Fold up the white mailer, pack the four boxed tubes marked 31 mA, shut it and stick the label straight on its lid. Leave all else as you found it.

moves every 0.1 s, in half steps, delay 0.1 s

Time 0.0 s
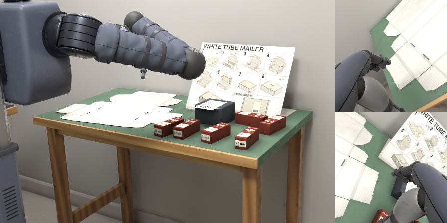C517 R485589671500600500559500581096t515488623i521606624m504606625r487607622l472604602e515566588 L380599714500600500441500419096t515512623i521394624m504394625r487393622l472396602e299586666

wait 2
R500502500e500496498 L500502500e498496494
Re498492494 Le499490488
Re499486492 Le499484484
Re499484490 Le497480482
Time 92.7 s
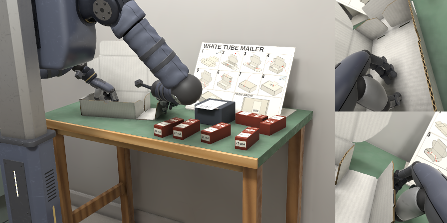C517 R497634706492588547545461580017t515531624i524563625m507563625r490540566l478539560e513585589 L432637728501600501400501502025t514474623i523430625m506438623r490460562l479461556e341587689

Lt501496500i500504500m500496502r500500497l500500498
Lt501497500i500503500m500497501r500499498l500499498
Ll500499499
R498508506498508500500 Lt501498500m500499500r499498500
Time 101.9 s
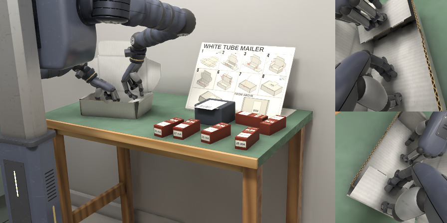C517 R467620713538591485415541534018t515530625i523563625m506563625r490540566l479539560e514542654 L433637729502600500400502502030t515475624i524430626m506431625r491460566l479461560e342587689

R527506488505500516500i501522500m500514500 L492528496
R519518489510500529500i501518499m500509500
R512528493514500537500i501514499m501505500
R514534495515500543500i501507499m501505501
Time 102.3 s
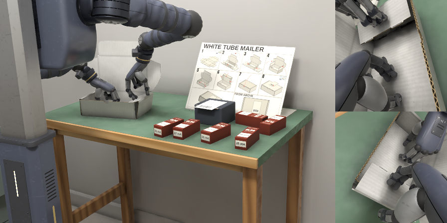C517 R470620712526596490411528536050t515515625i524583625m506577624r490540566l479539560e520544647 L433637728502600501400502502031t514476624i524430626m506431625r491460566l479461560e342587689

R516538495515500545500i500495500 Lt501506502
R518540493515500545500i500490501m501508504
R516538495510500533500i499491501m501509504
R512534497503500514500m501509505 Lt502507502
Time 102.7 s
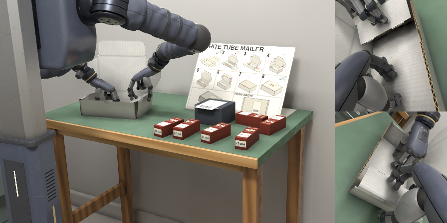C517 R471623711493600504408492538051t515514625i524584625m506576622r490540566l479539560e525556634 L433637728502600501400502502030t514475624i524430626m506431625r491460566l479461560e342587689

hold
hold
Ri500496500m500497501 Lt502507501
Rm500495501 Lt502507501
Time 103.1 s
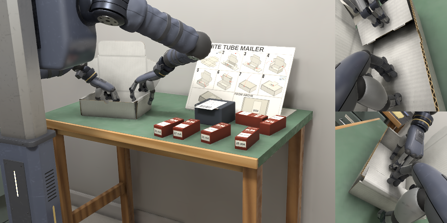C517 R471625711485599507409484537055t515514625i524582625m507587627r490540566l479539560e524559631 L433637728502600501400502502030t514475625i524430626m506431625r491460566l479461560e342587689

Ri500495500m500494500 Lt502508501
R504512500t500504500i500499500m499499499
R498510502498498500500
R492506503500498504500t500504500i500501500 Lt502508501
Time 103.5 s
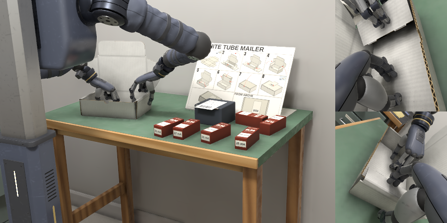C517 R471625711486599506409484537053t515516625i524582625m507586626r490540566l479539560e524560631 L433637729502600501400502502030t515475624i524430626m506431625r491460566l479461560e342587689

R492504503501500508500t500504500m500500499 L492528497
R496502504505500512500i500501500 Lt502507501
R500502504505500512500t500503500 Lt502507501
R500504504505500512500t500503500
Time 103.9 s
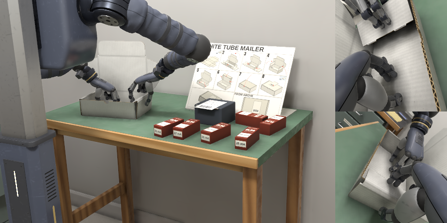C517 R469626711478597509410477536049t515520625i524582625m506585625r490540566l479539560e523563629 L433637729502600501400502502030t515476624i524430626m506431625r491460566l479461560e342587690

R500508504503500510500t500503500
R498510502503500508500t500504500
R500510502502500506500
R504510502500500502500t500506499i500496500m500496500 Lt502507502i500501500
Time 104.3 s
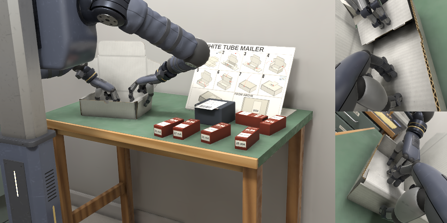C517 R469626711472595511412470536046t515523625i524582625m506585625r490540566l479539560e522565628 L433637729502600501400502502030t515476624i524430626m506431625r491460566l479461560e342587689

R504508502496500496500i500495500r500500498l500500498
R502508502495500488500i500494500m500496500 Li500501499
R502508502493500484500t500503499i500493500
R504508500493500484500m500496499r500500499 Li500499500
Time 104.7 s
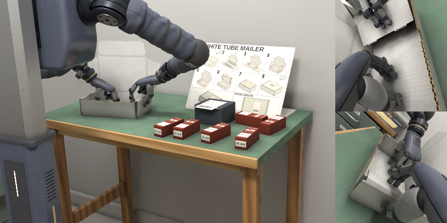C517 R470627711475596510411473536041t515527624i524582625m506584625r490540564l478539558e522564629 L433637729502600501400502502029t515475624i524431625m506431625r491460566l479461560e342587689

R508510501493500486500l501501499
R508510501495500490500t500502500i500496500m500497500
R508510501496500494500m500497500 Lt502509502
R508510499t500501500
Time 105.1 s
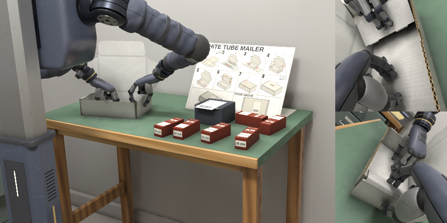C517 R470628711483598506409482537039t516529623i524582626m506583625r490540563l479540557e523561631 L432637729502600501400502502029t515474624i524430625m506431625r491460566l479461560e342587689

R508508501
R508508501500500500500 Lt502510502
hold
Lt501510501
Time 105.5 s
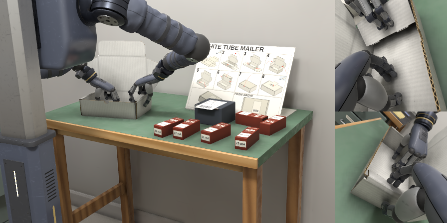C517 R470628711484598506409483537038t516530623i524582626m506584625r490540563l479540557e523561631 L433637729502600501400502502029t515475625i524430625m506431625r491460566l479461560e342587689

R506506500498500500500
hold
hold
hold
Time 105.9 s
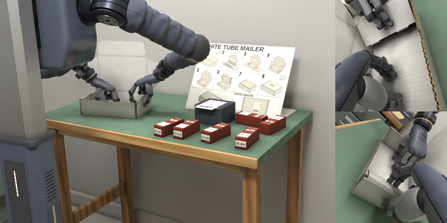C517 R470628711483598506409482537038t516530623i524583626m506584625r490540563l479540557e523561631 L433637729502600501400502502030t515475624i524430625m506431625r491460566l479461560e342587689

hold
hold
Lt501510502
hold
hold
hold
Lt501510501
hold
hold
hold
hold
hold
hold
Lt501509502
hold
hold
hold
hold
hold
hold
hold
Lt500509501
hold
hold
hold
hold
hold
hold
Lt501509502
hold
hold
hold
hold
hold
hold
Lt501509501
hold
hold
Lt501508502
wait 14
R500504500498500498500r500500499
R494504502498500496500 Lt501509501
R492504501498500494500
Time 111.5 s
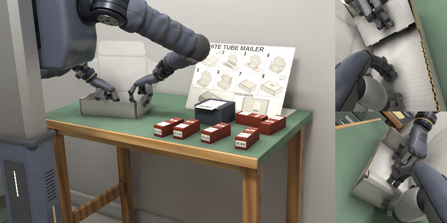C517 R470628711484599506409483537037t516530623i524581626m506582625r490540563l479540557e523561631 L433637729502600501400502502030t515475624i524430625m506431625r491460566l479461560e342587689

R494506504496500494500t500502499i500495499m500496499
R496506504496500496500
R498506502498500496500t500504499m500498500
R498504502498500496500t500505499i500497500m500498500
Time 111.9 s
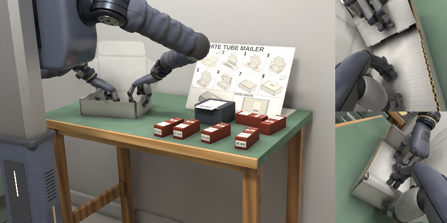C517 R469628711488599505408487538035t515529623i524578625m506580625r490540563l479540557e523560632 L433637729502600501400502502031t515476624i524430625m506431625r491460566l479461560e342587689

R500504502496498496500t501505499i500497500m500498500 Lt501507502
Rt501506499i500496500m500497500l500500499
R502504502t501507499i500495500m500496500
R502504502500500500500t501508498m500496499r500501499
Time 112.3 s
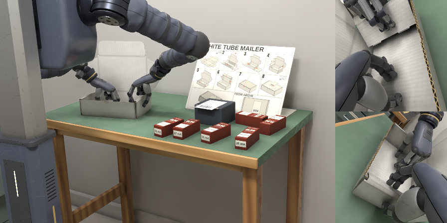C517 R469629711490599503408489537032t515531623i523577625m506578625r490540562l479540556e523559633 L433637729502600501400502502030t515476624i524430625m506431625r491460566l479461560e342587689

R500504502t501510498i500493500m500495499
Rt502510497i500492499m500494498r500501499
Rt502511497i499492499m500494499r500500499l500500499 Lt502507502
Rt502512497i499493499m500495499
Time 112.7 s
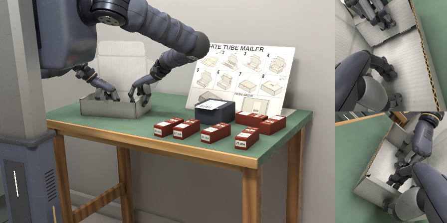C517 R470629711490599504408489537023t515535622i524573625m506574624r490541562l479540556e523559633 L433637729502600501400502502030t515476624i524430625m506431625r491460566l479461560e342587689

Rt502512497r500500499
R498500504t502513496i500493499m500495499
R498500504500500502500t503514495i500493498m500495499l501500499
R498500504t503515495i499492498m500494499r500500499
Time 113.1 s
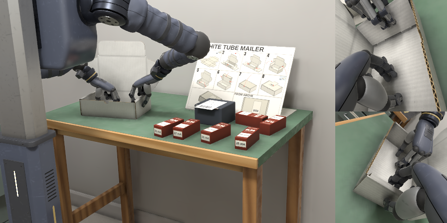C517 R470629710490599503408490537016t515538622i523569625m506570624r490541561l478540555e523559633 L433637729502600501400502502030t515476625i524430625m506431625r491460566l479461560e342587690

R498500504502500502500t503516494m500495499
R496500504502500504500t503517494i499493499m500495499r500501499 Lt501506501
R496500504t503518493i500493498m500495498l500501499
R496500504t503519492i500493498m499494498r500501499
